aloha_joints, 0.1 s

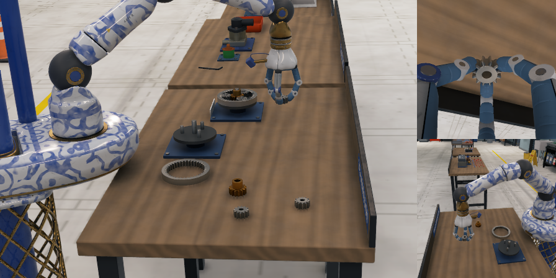R joints -5 49 -22 67 18 68 -71, 637 -74 155, 0 1 -100, 60 80 0, 27, tips 0 -22 146, 18 11 146, -19 11 146. Torso joints 593. Base. Camera -162 -1794 821, 29 88 -38, 94 -34 -6
[-0.082, 0.854, -0.390, 1.169, 0.321, 1.179, -1.231, 0.19, 0.000, -0.022, 0.146, 0.018, 0.011, 0.146, -0.019, 0.011, 0.146, 0.593, 0.000, 0.000, 0.000]

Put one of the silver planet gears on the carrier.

[-0.157, 0.775, -0.429, 1.329, 0.333, 1.119, -1.068, 0.09, 0.000, -0.004, 0.138, -0.006, 0.000, 0.132, 0.005, 0.000, 0.132, 0.593, 0.000, 0.000, 0.000]
